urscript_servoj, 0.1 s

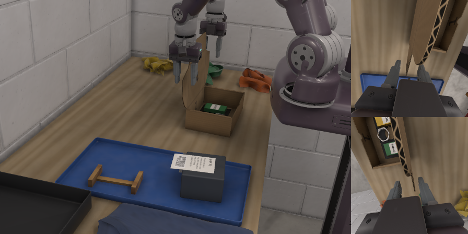R joints 30 29 22 92 7 42 -123, 415 -372 997, -3 11 -99, 100 -3 -3, 44. L joints -30 28 30 80 10 41 -68, 428 -51 997, -5 -10 -99, -100 1 4, 44. Torso joints 781. Base. Camera 115 1182 1476, 24 -87 -44, -95 -29 6
servoj([0.5185, 0.5095, 0.3854, 1.5979, 0.1181, 0.7275, -2.1478]) # right
rq_move(136) # right
servoj([-0.5208, 0.4905, 0.5244, 1.3985, 0.1691, 0.7216, -1.1876]) # left
rq_move(136) # left
set_torso([0.781])
set_base([0.000, 0.000, 0.0000])

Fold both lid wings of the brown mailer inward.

servoj([0.5129, 0.5211, 0.3793, 1.5845, 0.1147, 0.7411, -2.1383]) # right
servoj([-0.5192, 0.4953, 0.5216, 1.3931, 0.1681, 0.7259, -1.1880]) # left
